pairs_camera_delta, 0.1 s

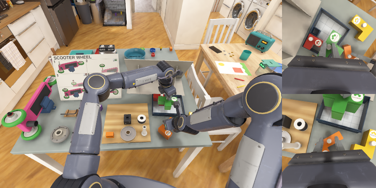R 151 151 758, -18 13 98, 95 -23 20, 38. L 163 17 813, 24 58 78, 40 67 -63, 17. Base. Head 13 47. Camera 733, 0 -68 -73

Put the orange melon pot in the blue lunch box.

R: position x=+0 y=+2 z=+3 | L: position x=+2 y=+0 z=+2 rotation rx=+0.2 ry=+0.0 rz=+0.0 grip=-17 | base forward=+0 left=+0 turn_left=+0.0 | head pan=-0.1 tilt=+0.0
